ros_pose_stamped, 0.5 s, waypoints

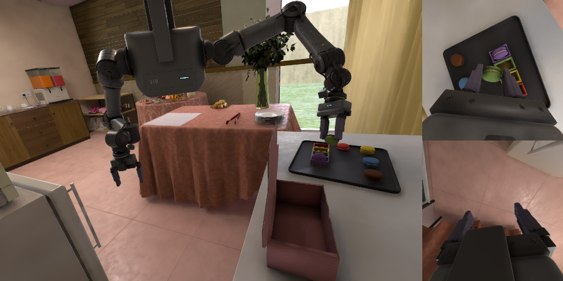R 197 -253 728, 0 0 -100, 0 -100 0, 94. L 403 553 898, 39 -29 -88, -90 -32 -29, 43. Base. Camera 994 71 1184, -93 8 -37, 13 99 -11
right_pose: {position: {x: 0.1967, y: -0.2534, z: 0.7283}, orientation: {x: -1.000, y: 0.000, z: 0.000, w: 0.000}}
right_gripper: {position: 0.0940}
left_pose: {position: {x: 0.4034, y: 0.5533, z: 0.8983}, orientation: {x: 0.774, y: -0.582, z: 0.250, w: 0.000}}
left_gripper: {position: 0.0434}
base: {forward: 0.0000, left: 0.0000, turn_left: 0.000}

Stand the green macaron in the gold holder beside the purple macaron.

left_pose: {position: {x: 0.3954, y: 0.5385, z: 0.8982}, orientation: {x: 0.810, y: -0.461, z: 0.355, w: 0.072}}
left_gripper: {position: 0.0423}
base: {forward: -0.0001, left: 0.0001, turn_left: 0.000}
